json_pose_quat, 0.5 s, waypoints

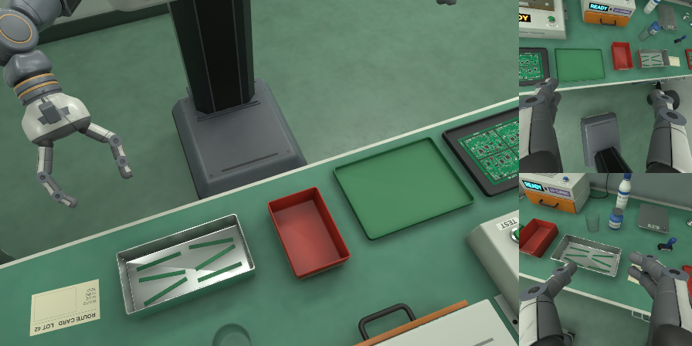R 644 -376 1080, 77 17 -62, 30 -95 11, 74, tips 0 -50 146, 12 41 147, -12 41 147. L 559 187 1223, 49 -32 -81, -19 -95 26, 126, tips 0 75 145, 12 -74 147, -12 -74 147. Camera 1009 -219 1614, -48 15 -87, 34 94 -2
{"right": {"position": [0.644, -0.376, 1.080], "rotation": [0.019, -0.885, -0.158, -0.438], "gripper": 0.074, "thumb": [0.000, -0.050, 0.146], "index": [0.012, 0.041, 0.147], "middle": [-0.012, 0.041, 0.147]}, "left": {"position": [0.559, 0.187, 1.223], "rotation": [0.153, 0.950, -0.055, 0.267], "gripper": 0.126, "thumb": [0.000, 0.075, 0.145], "index": [0.012, -0.074, 0.147], "middle": [-0.012, -0.074, 0.147]}}

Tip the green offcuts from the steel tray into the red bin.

{"right": {"position": [0.698, -0.401, 0.986], "rotation": [0.004, -0.901, -0.044, -0.431], "gripper": 0.043, "thumb": [0.000, -0.030, 0.146], "index": [0.012, 0.025, 0.147], "middle": [-0.012, 0.025, 0.147]}}
